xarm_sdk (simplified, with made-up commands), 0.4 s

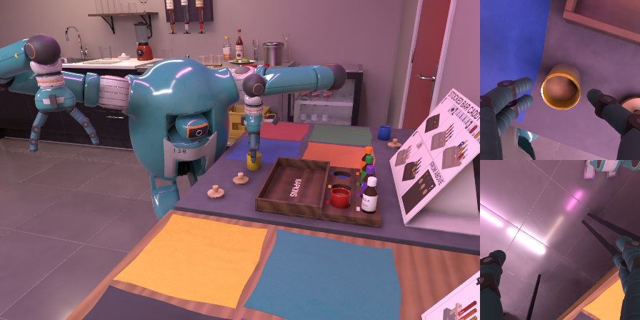R 328 -380 192, 0 0 -100, 0 100 0, 126, tips 0 -75 146, 12 74 147, -12 74 147. L 296 179 60, -14 5 -99, 89 -42 -15, 64, tips 0 41 146, 12 -40 147, -12 -40 147. Base. Camera 1298 -259 485, -86 33 -38, 37 93 -2
right.set_servo_cartesian([328.4, -380.3, 192.4, 180.0, 0.0, 179.9])
right.set_gripper_position(850)
right.move_thumb(0.0, -74.9, 145.6)
right.move_index(11.5, 73.6, 146.7)
right.move_middle(-11.5, 73.6, 146.7)
left.set_servo_cartesian([295.6, 178.7, 60.0, -171.5, 0.9, 64.8])
left.set_gripper_position(434)
left.move_thumb(0.0, 41.4, 145.5)
left.move_index(11.5, -39.8, 146.5)
left.move_middle(-11.5, -40.4, 146.8)
base.move(0.0, 0.0, 0.0)

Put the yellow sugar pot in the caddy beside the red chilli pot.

left.set_servo_cartesian([296.4, 178.5, 43.7, -171.6, 0.9, 64.8])
left.set_gripper_position(447)
left.move_thumb(0.0, 42.9, 145.5)
left.move_index(11.5, -40.3, 146.5)
left.move_middle(-11.5, -40.5, 146.8)
